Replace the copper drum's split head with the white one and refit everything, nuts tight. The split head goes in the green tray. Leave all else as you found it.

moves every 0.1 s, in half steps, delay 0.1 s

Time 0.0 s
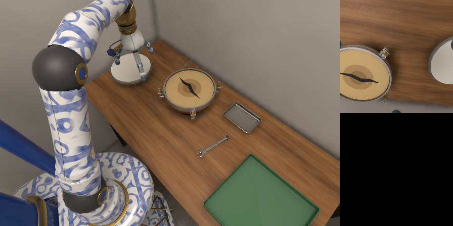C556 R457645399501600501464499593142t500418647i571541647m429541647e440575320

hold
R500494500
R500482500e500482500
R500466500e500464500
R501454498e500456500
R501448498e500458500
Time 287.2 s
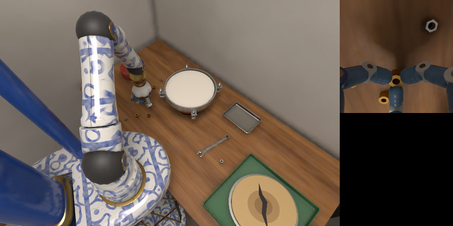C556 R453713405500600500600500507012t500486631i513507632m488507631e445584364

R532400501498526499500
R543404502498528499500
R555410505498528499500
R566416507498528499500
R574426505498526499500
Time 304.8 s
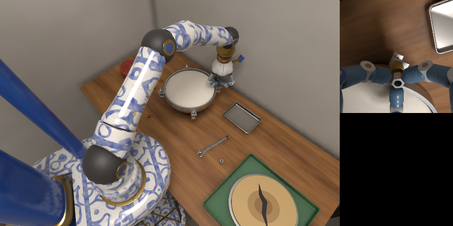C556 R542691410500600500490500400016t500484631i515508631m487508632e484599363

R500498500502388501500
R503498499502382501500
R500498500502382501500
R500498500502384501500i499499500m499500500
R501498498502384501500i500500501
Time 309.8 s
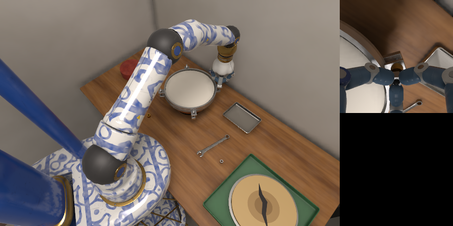C556 R543690410500600501564500423008t500488632i511506632m489506632e488596359

R496504500497608501500t500502499i497498498m503498498
R496506500497592501500t500501500i499500500m500500501
R496506500498562499500t500499500i500501500m499500500
R497504498498528499500t500498500i501501500m498501500
R497504498t500497500i501501500m497501500
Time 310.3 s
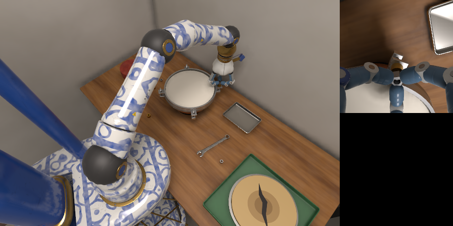C556 R543690410500600500489500401011t500487632i512507632m488507632e484599363

Rt500497500i501501500
hold
Ri501501500
R500500500500492500500i500501499
R500500500502450501500i500501499
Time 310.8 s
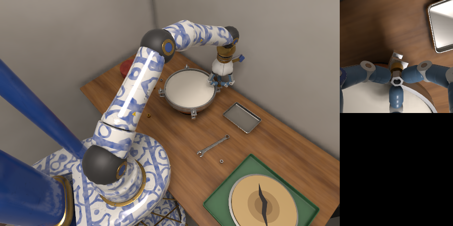C556 R542690410500600500489500401016t500484632i514508632m486508632e483599364

R500498500502406501500
R500498500502386501500
R500498500502382501500
R500498500502382501500i500499500
R500498500502384501500
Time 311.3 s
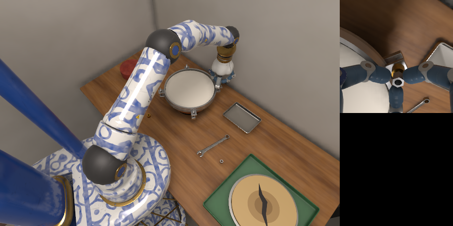C556 R542690410500600500573500432017t500484632i514509632m486508632e487597360

R503498499502384501500
R503498499502384501500t500499500
R500498500503384502500i501500501
R500498500503382502500
R500500500503382499500
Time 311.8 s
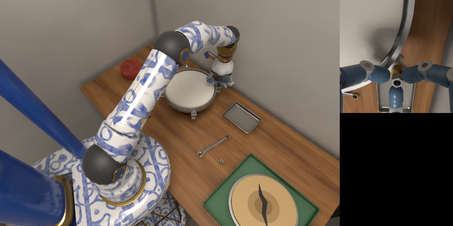C556 R542690410500600500588500547018t500483632i515508632m486508632e494595354

R500500500503384499500m499501500
R500498500502386501500
R501498498500384500500
R501500498500382500500
R500500500502382501500
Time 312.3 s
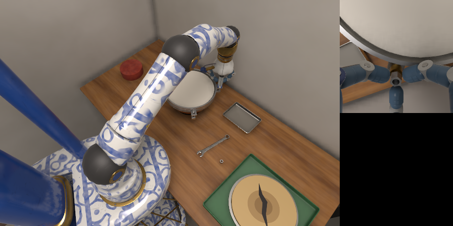C556 R542690410500600500497500600019t500483632i515508633m485509632e500595350

R502500501502382501500
R503498499503384499500
R500498500503384499500
R498500499502384501500
R500500500502384501500
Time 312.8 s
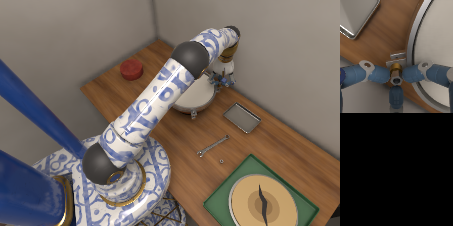C556 R542690410500600500414500550019t500483632i515508633m485509632e504597346

R503500499503386499500t500502500i497499500m502499500
R501498498503400499500t500504500i495498500m504498500
R498498499501422498500t500504501
R500500500500456500500t500504501i495497500m504498500
Rt500504500i500500499m499500500
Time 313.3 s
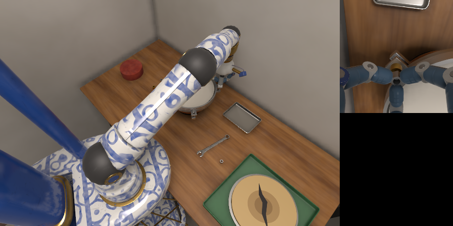C556 R542690410500600500407500463012t500486633i512507633m488507633e509599342

Rt500500499i498499498m502499499
Rt500501498i495497496m505497497
Rt500503497i493496495m507496495
Rt500502498i495497497m505497497
R500500500500526500500
R500500500500574500500
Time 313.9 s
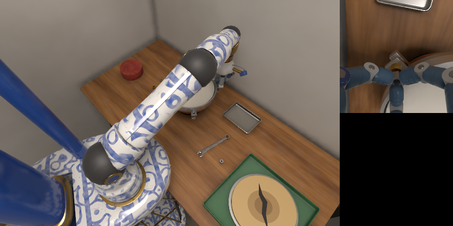C556 R542690410500600500405500468009t500487632i511506632m489507632e509599343

R500500500498606499500t500502499i495497497
R500500500498616499500t500503498i494497496m505497497
R500500500497616501500i493497496
R500500500499618502500t500504498m506497496
R500500500500616500500
